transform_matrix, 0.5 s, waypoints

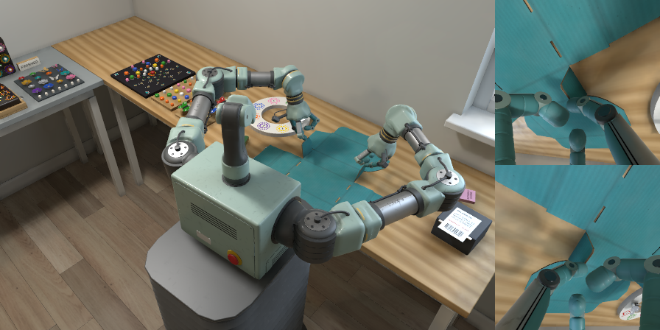R 564 -129 75, 1 29 -96, 0 96 29, 14, tips 0 6 143, 17 10 108, -17 9 108. L 564 133 75, 1 -29 -96, 0 96 -29, 14, tips 0 -7 142, 16 -10 108, -16 -9 108. Base. Camera -519 -487 1032, 58 48 -66, 62 -78 -3
right matrix: -1.000 0.003 0.006 0.564 0.004 0.956 0.294 -0.129 -0.005 0.294 -0.956 0.075; gripper: 0.014; thumb: 0.000 0.006 0.143; index: 0.017 0.010 0.108; middle: -0.017 0.009 0.108
left matrix: -1.000 0.001 0.006 0.564 -0.001 0.958 -0.288 0.133 -0.006 -0.288 -0.958 0.075; gripper: 0.014; thumb: 0.000 -0.007 0.142; index: 0.016 -0.010 0.108; middle: -0.016 -0.009 0.108
base: 0.000 0.000 0.000

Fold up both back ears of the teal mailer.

right matrix: -1.000 0.003 -0.001 0.563 0.002 0.892 0.452 -0.079 0.002 0.452 -0.892 0.055; gripper: 0.013; thumb: 0.000 0.005 0.144; index: 0.017 0.009 0.109
left matrix: -1.000 0.000 0.005 0.564 -0.003 0.894 -0.448 0.083 -0.004 -0.448 -0.894 0.055; gripper: 0.012; thumb: 0.000 -0.004 0.145; index: 0.016 -0.009 0.109; middle: -0.017 -0.009 0.108
